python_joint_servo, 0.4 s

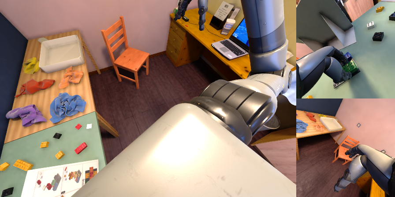R joints -22 67 66 128 89 -101 13, 355 -491 527, 0 0 -100, 100 0 0, 96, tips 17 -13 122, 29 106 123, 6 107 125, -18 107 121. L joints -24 59 14 56 95 -97 -146, 116 646 47, 0 -1 -100, 9 100 -1, 26, tips 17 -24 123, 25 -67 124, 6 -67 124, -14 -43 57. Torso joints 779. Base. Camera 100 -45 737, 38 -34 -86, -66 -75 0
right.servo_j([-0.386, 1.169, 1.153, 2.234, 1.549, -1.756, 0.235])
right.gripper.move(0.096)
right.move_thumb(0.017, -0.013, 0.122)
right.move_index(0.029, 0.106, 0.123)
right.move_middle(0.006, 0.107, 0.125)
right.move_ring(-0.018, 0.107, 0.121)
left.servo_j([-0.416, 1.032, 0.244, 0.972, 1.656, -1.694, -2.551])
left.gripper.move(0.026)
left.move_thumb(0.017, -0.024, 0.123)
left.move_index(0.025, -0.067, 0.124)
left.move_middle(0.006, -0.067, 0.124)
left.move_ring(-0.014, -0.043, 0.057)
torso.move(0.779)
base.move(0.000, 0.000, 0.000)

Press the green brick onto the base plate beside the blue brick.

left.servo_j([-0.370, 1.014, 0.214, 0.920, 1.629, -1.676, -2.582])
left.gripper.move(0.011)
left.move_thumb(0.019, -0.052, 0.114)
left.move_index(0.024, -0.051, 0.119)
left.move_middle(0.006, -0.053, 0.118)
left.move_ring(-0.013, -0.042, 0.057)
